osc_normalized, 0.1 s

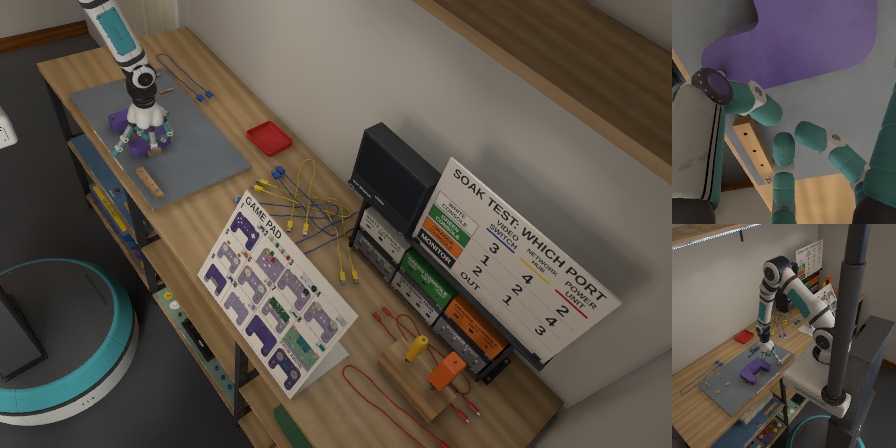R 502 -28 887, 0 0 -100, 33 -94 0, 16, tips 0 -16 133, 113 -37 129, 10 14 133, -9 13 133, -110 -35 132. Base. Camera 40 -1109 1983, 51 37 -78, 73 -66 17

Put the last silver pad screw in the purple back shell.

[-0.065, -0.127, -0.003, 0.000, 0.000, 0.000, 0.79, 0.000, 0.000, 0.000, 0.000, 0.000, 0.000, 0.000, 0.000, 0.000, 0.000, 0.000, 0.000, 0.000, 0.000, 0.000, 0.000, 0.000, 0.000]
